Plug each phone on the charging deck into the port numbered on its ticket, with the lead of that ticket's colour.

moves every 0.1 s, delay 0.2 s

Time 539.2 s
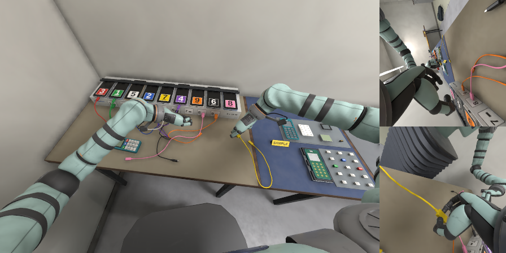C555 R550622326496599509411500455005t515527590i515552591m506538553e619559282 L498610339543559568414505550018t514482591i514440592m505464562e412601270 E491546

R451502522501516500500
R451502522501517500500e469508526
R451503521501517500500e467506525 L499499499500499500500
R452503521501516500500 L497503500499494501500
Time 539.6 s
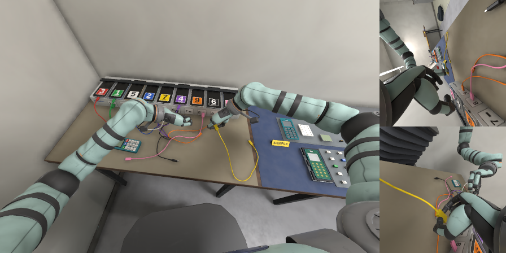C555 R529624336498600509402500479005t515527590i515552591m506538552e608565292 L498610339543559568414505550018t514482591i514440592m505464562e412601270 E491546

R454503522501516501500 L495507500497488503500
R460506521501514501500 L494512502495482504500
R467508520501511500500 L494517506494479505500
R477512519501507500500 L496520511494481504500
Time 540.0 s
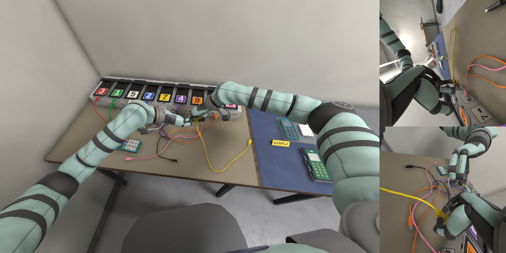C555 R509625347500600510400500503005t515527590i515552591m506538552e593568302 L496613339532562571408504539018t514482591i514440592m505464562e412602268 E491546

R485514518502504500500 L499522515495485503500
R492514516i501492496 L502521517498491502500
R496512513 L504517516500496501500
R497509509 L504512512500499501500
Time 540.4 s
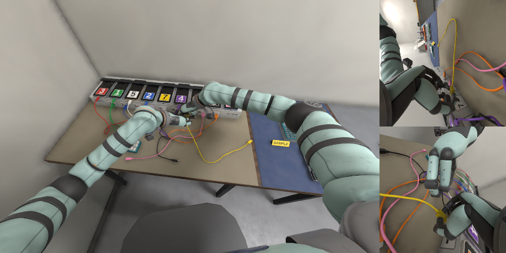C555 R500631355501599510401500512005t515527590i515552591m506538552e581572307 L494623345510569571401501514018t514482591i514440592m505464562e417605267 E491546

R498505505 L502507507
R499502501 L501502503
hold
hold
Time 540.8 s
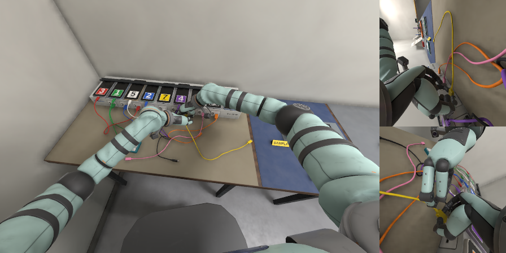C555 R499635359501599511401500512005t515527590i515552591m506538552e576575307 L495628350509570571401500512018t514482591i514440592m505464562e421605269 E491546

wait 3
L500498499
L501498499
hold
R500498499
hold
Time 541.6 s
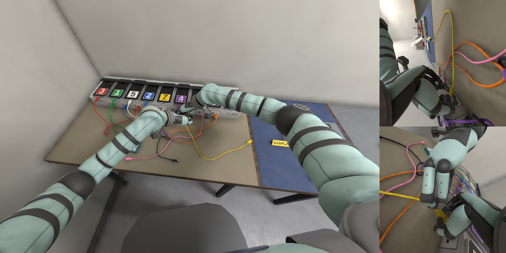C555 R499635359501599511401500512005t515527590i515552591m506538552e575575307 L496628350509569571401500512018t514482591i514440592m505464562e422605270 E491546

R501498500
R504500503499501502500
R508502507498502503500
R511504510498502504500 L500499500
R510504510499502504500 L501500501
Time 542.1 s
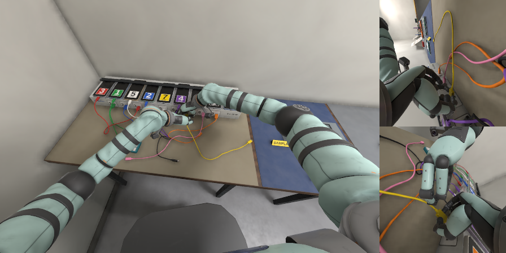C555 R500636360499600510401498513005t515527590i515552591m506538552e576575307 L496628351509569571401500512018t514482591i514440592m505464562e422605270 E491546

R506502507 L503500502
R502502504 L504501503
R500501502t500506498 L504501504
R500500501500499500500 L504502504
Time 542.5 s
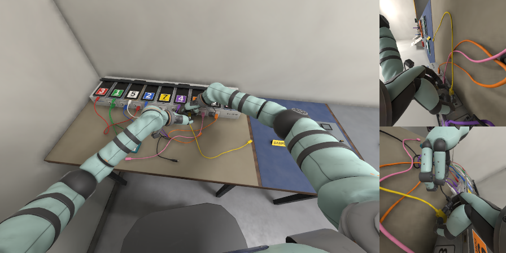C555 R504638364495600508401494515005t515527590i515552591m506538552e575578306 L497629352509569571401500512018t514482591i514440592m505464562e423605270 E491546

R500499501500492500500 L504502505
R500499500500489500500 L504501505
R500499500500506500500 L504501504
R501498500501521499500 L503501503
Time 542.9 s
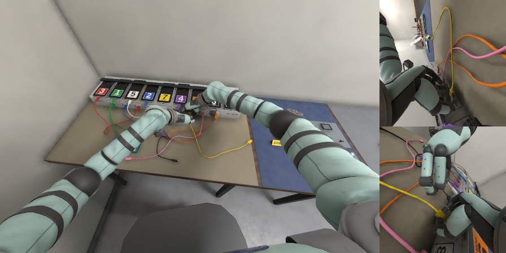C555 R504638366495600508400494507005t515527591i515551591m506538552e573579306 L499630354509569571401500512018t514482591i514440592m505464562e425604272 E491546

R501498500501507500500 L503500502
R500498500500487501500 L502500501
R500498501500490500500
R500498501500502500500e498496502
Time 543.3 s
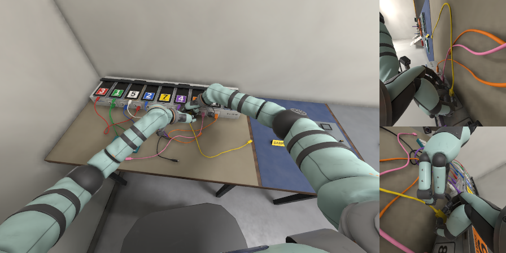C555 R504639366496600509402494516005t514527591i515551591m506538552e575578306 L500631356509569571401500512018t514482591i514440592m505464562e427603273 E491546

R500498500500505500500 L500498499
hold
hold
Rt500509496i502491495 L503503503t500497500i500503500
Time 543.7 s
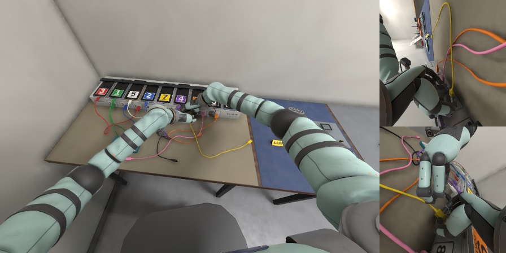C555 R504639366495600509401494515005t515526591i515551591m506538552e573578307 L500631356509569571401500512018t514482591i514440592m505464562e428603273 E491546

Rt500512495i503489493 L507507507t501491500i501508500
L509510508t500488500i501512500
Rt500513494i502488493 L508511508t500499499i500501499e510492509
L504508507t500497498i500503498m500500498e506491509
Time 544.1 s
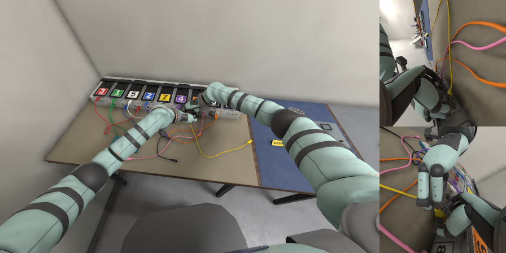C555 R504639367495600509401494515005t515527591i518551591m506538552e573578307 L502634358509569571401500512011t515478591i515444592m505464562e430603274 E491546

Ri497490494 L500506505t500503500i500503500m500500501
Rt503512495 L499503502t500499500i500504501m500500501
R499497499 Lt500498501i500499501m500500501
Lt500496500
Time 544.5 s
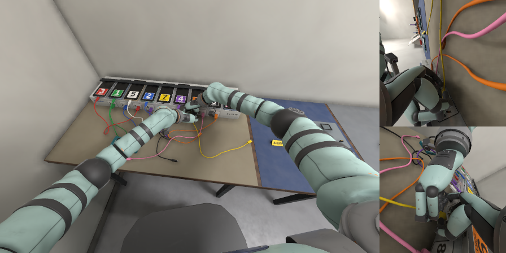C555 R504639366495600509401494515003t513528590i522549591m506538552e573578307 L504638361509569571401500512006t515475590i515449591m505464562e433600277 E491546

hold
Lt500496500
Lt500498498i500505498m500500499
L500498500t501494496i502510496m500500497
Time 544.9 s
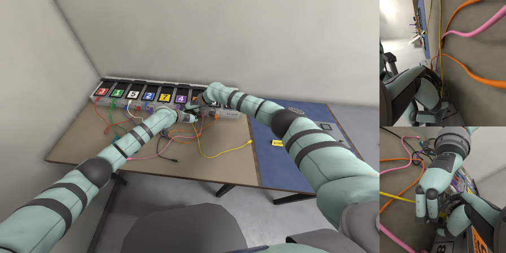C555 R504639367495600509401494515004t514528590i520550592m506538552e573578307 L504639362509569571401500512004t515472590i515447591m505464562e433600277 E491546

Rt503512495i498488492 L500498501t501490494i502513494
L500498503m500500497
L500498505t500492497i501508497m500500497
L499498508t500493497
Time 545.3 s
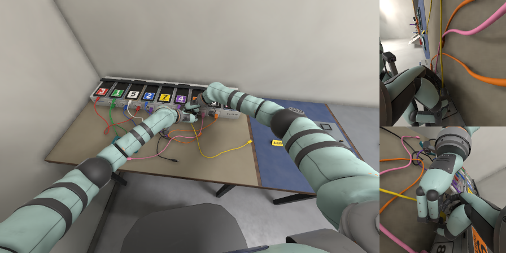C555 R504639367495600509401494515004t515528590i520550592m506538552e573578307 L504639362509570571401500512000t516467588i516454589m505464560e434600278 E491546

R500499501t503509496i498489493 L498498510m500500497
R500500502t503506498i496493496 L497499512501499500500
R500500503t503505498i496494496 L496500513m500500497
R499500504t503507497i497492495 L495500513
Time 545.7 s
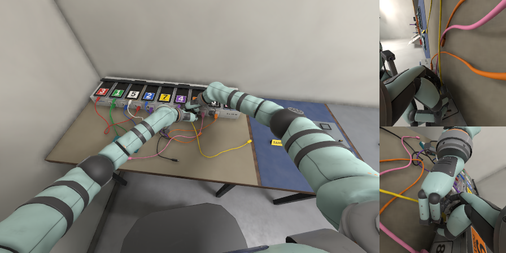C554 R504638368495599509401494515004t514528590i520550592m506538552e573578308 L505638364509569572401500512000t518465585i516453588m505463556e435599280 E491546

Rt504509496
Rt503511496i502490494 Lt498496502m500499498
R500501503t503512495i502488493
Rt503513495 L495500509
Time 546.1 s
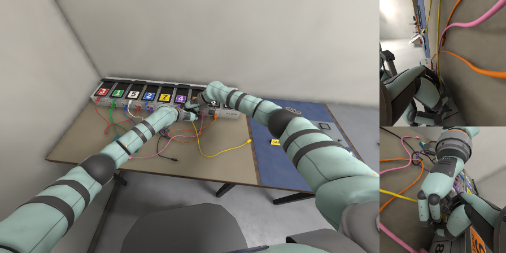C554 R504638369495599509401494514006t515527590i515552592m506538552e571578309 L505638366509569572401500512000t518464584i516452587m506463554e436598281 E491546

Ri503487492 L495499507
L496500507499500500500
hold
hold
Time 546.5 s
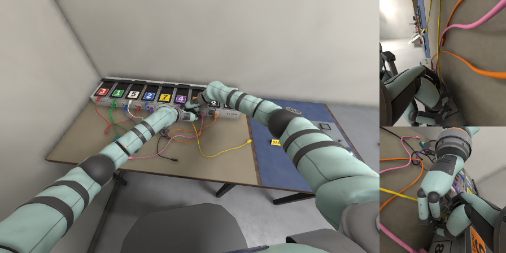C554 R504638369495599509401494514005t516527590i516552592m506538552e571578309 L504638365508569572401500512000t518464585i516452588m505462553e435599281 E491546

hold
hold
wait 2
L496500510
R499500502t502513494i499486491 L495500512t498496500i502511497
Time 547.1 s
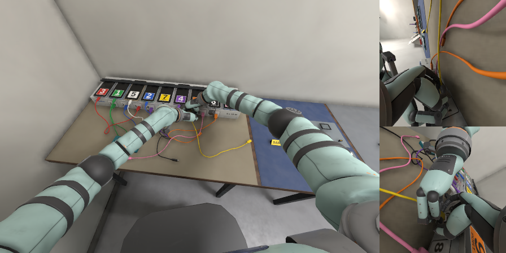C554 R504638369495599509401494515004t516528590i519551592m506538552e571578308 L504638365509569572401500512000t518463585i516452588m505462553e435599281 E491546

R499500503 L495499513500499501500
R500500504 L494500514t498496500
R500501506i502486491
R501502507
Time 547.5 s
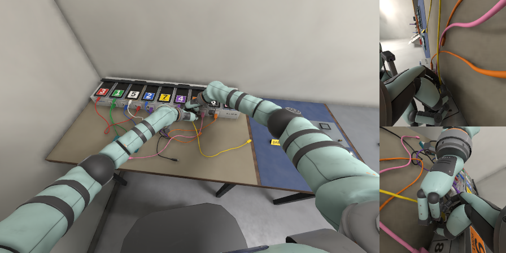C554 R504638369495599509401494514005t515527590i516552592m506538552e571578309 L505638366508569572401499512000t519463585i516452587m505462553e436598282 E491546

hold
Ri500485490
hold
L494502512
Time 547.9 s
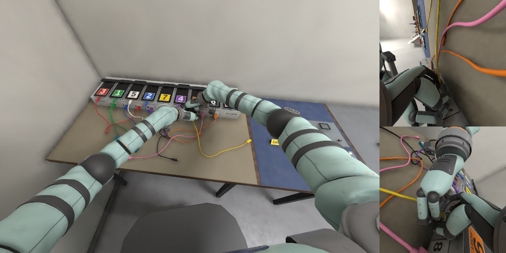C554 R504638370495599509401494514004t517527590i520551592m505538553e570579310 L505638366508569572401499512000t520463584i516452587m505462553e436598282 E491546

R500502504i502486491 L495502510
R500502502 L495502507
R500502501 L496501506
Rt502513495i500485490 L496501507
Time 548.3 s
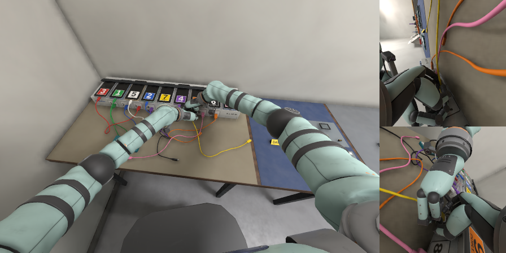C554 R504638370495599509401494514005t516527590i515552592m506538552e570579309 L505638366508569572401499512000t519463585i516453587m505462553e436598282 E491546

L495500507
R499500501
hold
hold
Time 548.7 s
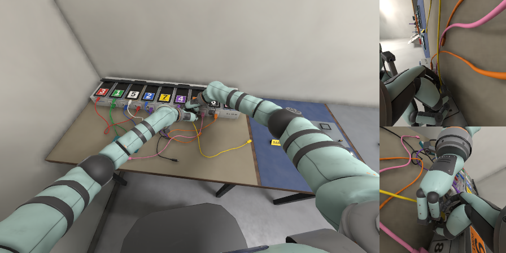C554 R504638369495599509401494514005t516527590i517552592m506538552e571578308 L504638365508569572401499512000t519463586i516453588m505463553e435599281 E491546

hold
L497499506
L499499504t497499500i501506499m500500501
L499499502500500500500t495508504i499496502m500500505
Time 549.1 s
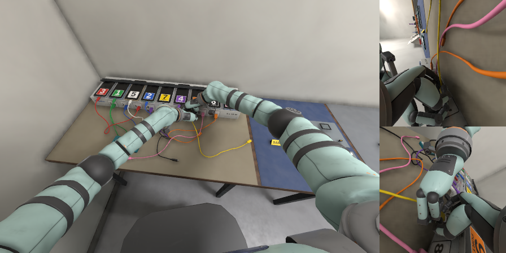C554 R504638369495599509401494514005t516527590i516552592m506538552e571578308 L504638365508569572401499512000t519464586i516453588m505463553e435599281 E491546

L500499501t495515505i498487503m500501508
L499497499t495515503i498485503m500500506
R501499500 L498494498t494516503i497485502m500500505
R501498498i502487492 L494489491t494514502i499494501m500500503
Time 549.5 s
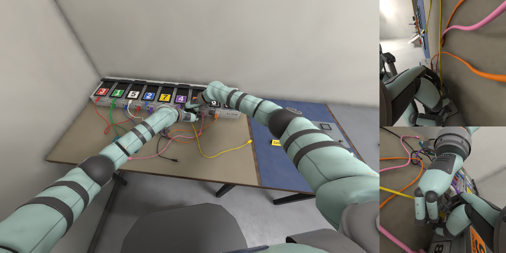C555 R504638368495600509401494514005t518527591i516551591m506538552e572578308 L505638364508569572401499512003t519470588i515447590m506463558e435599279 E491546

R502498498 L490484484500500499500t494511500i499499500
L490484483t499502500
L492487486t501497500i500501500
L496493492t502495500
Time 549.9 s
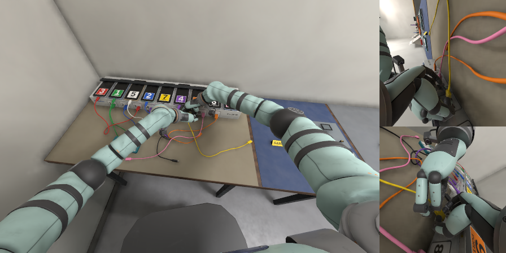C555 R504638367495600509401494515004t519528591i515551592m505538552e573578307 L502634359508569572401500512024t512487591i514438592m505463562e430600276 E491546

Rt498512495i503486491
hold
hold
hold
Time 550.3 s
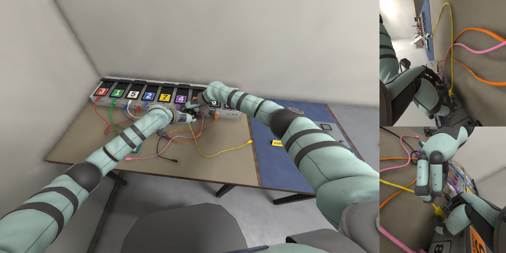C555 R504638367495600509401494515004t518528591i515551592m506538552e573578307 L500631356509569572401500512019t513483591i514439592m505463562e426601274 E491546

L503503502i500503500
L507508506t501493500i501508500
L508510508t501490500i501512500
L507510508t501490500i501508500
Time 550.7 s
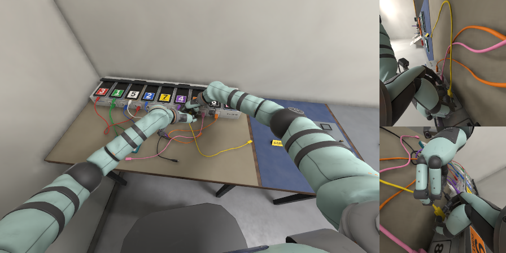C555 R504638367495600509401494515004t518528591i515551592m505538552e573578307 L501633357509569572401500512018t513482591i514440592m505463562e427601275 E491546

L505509506t501492500i501505500
L502506504t500501499i500501499
L501503502t500501498i501506497m500500499
L500500500t500503500i500502500m499500500
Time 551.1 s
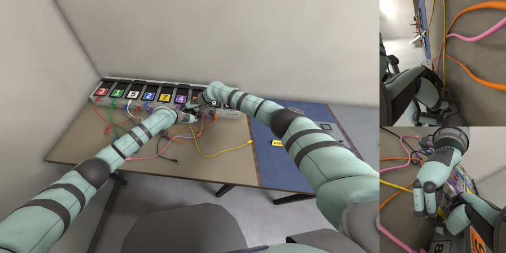C555 R504638367495600509401494515004t518528591i516551592m505538552e573578307 L504638361509569572401500512002t515472591i515450592m506463562e432600277 E491546

Lt500498501
Lt500497501m500500501
Rt498512494i503486490 Lt500497499i500502499
Lt501492496i501507496m500500498
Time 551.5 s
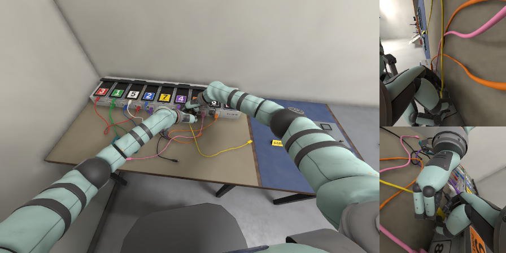C555 R504638367495600509401494515004t518528591i516551592m505538552e573578307 L504638361509569572401500512003t514473591i515452591m505463562e433600277 E491546

R501498499 Lt500498500i500499500m500500501
L500498500m500500501
L501498503i499496502m500500501
L501498505
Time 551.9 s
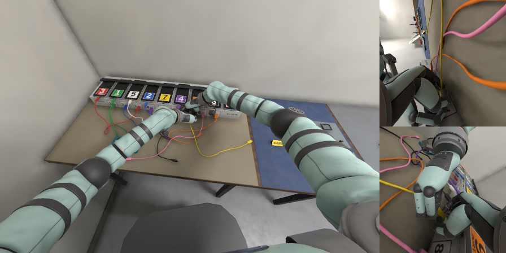C555 R504638367495600509401494515004t517528591i515551592m506538552e573578307 L504639362509569572401500512000t515469590i516455590m505464562e433600277 E491546

L500498506
L500499508
R501499501 L500499510500500501500
R502501503 L500499511t497501502i500499502
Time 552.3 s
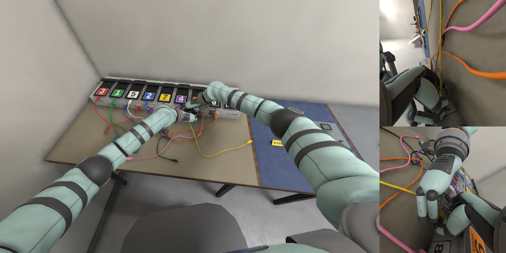C555 R504638368495599509401494515004t516528591i515552592m506538552e573578307 L504639363509569572401500512000t517469590i516452590m505464562e434599279 E491546

R502501504 L500498507
R503501504 L500498504t496500500m500500502
R503501504 L500498503500499500500t495500499
Li499500501
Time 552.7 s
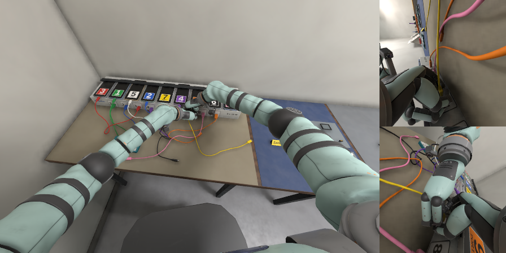C554 R504638369495599509401494514004t516528591i515552591m505538552e572578308 L504639367508569572401499512000t517470592i516451592m505464561e436597281 E491546

R503501504t499511495 Lt495499498
Lm500500502
hold
R502501503t500513493i502487494 Lt495498498
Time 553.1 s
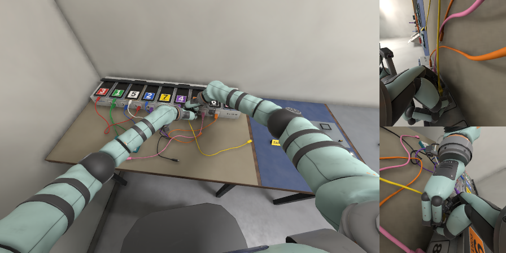C554 R504638369495599509401494514004t516528591i515551591m505538552e571578308 L504639367508569572401500511000t516471592i515451592m505464561e437597282 E491546

R502501501 L501498499
R501501499 L501497496t494498497m500499503
Li500500499
L501497497500501500500
Lt495496496i500501499
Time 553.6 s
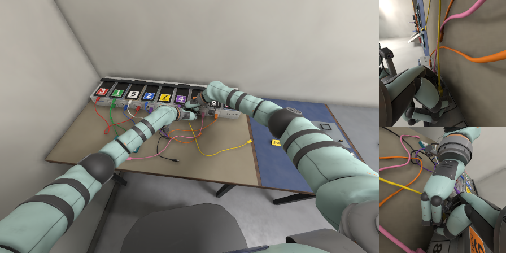C555 R504638368495599510401494514004t516528590i515551591m505538552e572578307 L504639366508569572401500511001t515471592i515451593m505464562e436597280 E491546

Li500501499
Lt495495495
hold
hold
